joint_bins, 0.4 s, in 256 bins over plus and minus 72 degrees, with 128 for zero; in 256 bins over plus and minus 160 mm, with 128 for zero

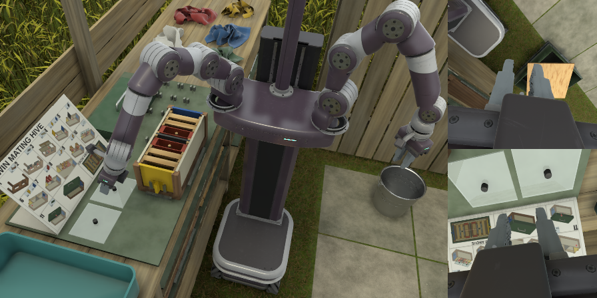R joints 28 46 8 94 -44 30 -80, 445 -479 179, -2 -38 -92, 100 -1 -1, 35. L joints 72 -5 30 123 -1 32 57, 139 438 270, -1 1 -100, 78 63 0, 24. Torso joints 873. Base. Camera 1061 58 1151, -67 -16 -73, -26 96 3

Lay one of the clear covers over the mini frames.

135 168 115 84 161 141 90 95 128 128 128 128 128 128 128 65 128 128 128 128
